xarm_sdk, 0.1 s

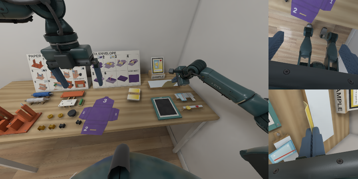R 600 -344 144, 63 1 -78, 78 -1 63, 1. L 391 142 313, 0 0 -100, 0 -100 0, 110. Base. Camera 114 -10 501, 76 -9 -64, -11 -99 0
right.set_servo_cartesian([599.7, -343.9, 143.5, 141.3, -0.8, 90.2])
right.set_gripper_position(8)
left.set_servo_cartesian([391.5, 142.3, 313.4, 180.0, 0.0, 0.0])
left.set_gripper_position(850)
base.move(0.0, 0.0, 0.0)

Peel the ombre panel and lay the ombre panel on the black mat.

right.set_servo_cartesian([559.5, -308.9, 137.6, 141.5, -1.0, 90.3])
right.set_gripper_position(0)
base.move(-0.1, -0.2, 0.0)
